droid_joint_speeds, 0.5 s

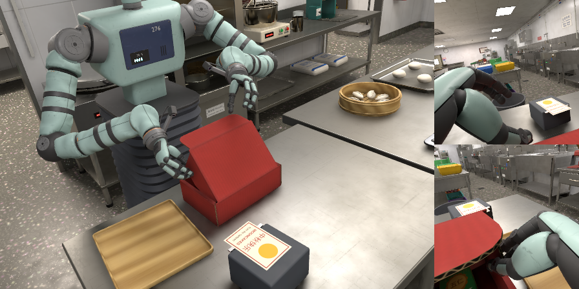R joints 24 36 -35 119 15 -86 145, 525 -165 115, 61 48 -63, 65 -76 4, 5, tips 16 27 105, 18 47 107, 3 41 105. L joints 46 36 -43 119 23 -67 109, 527 12 234, 41 -63 -66, -89 -12 -44, 49, tips 13 -8 105, 18 -70 105, 4 -70 105. Torso joints 267. Base. Camera 1164 -509 591, -72 49 -49, 61 79 -10

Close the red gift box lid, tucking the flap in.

[0.00, 0.00, 0.00, 0.00, 0.00, 0.00, 0.00, 1.00, 0.000, 0.000, 0.000, 0.000, 0.000, 0.000, 0.000, 0.000, 0.000, 0.14, -0.25, -0.21, -0.18, 0.07, -0.15, -0.09, 0.39, 0.000, 0.000, 0.000, 0.000, 0.000, 0.000, 0.000, 0.000, 0.000, -0.001, 0.000, 0.000, 0.000]
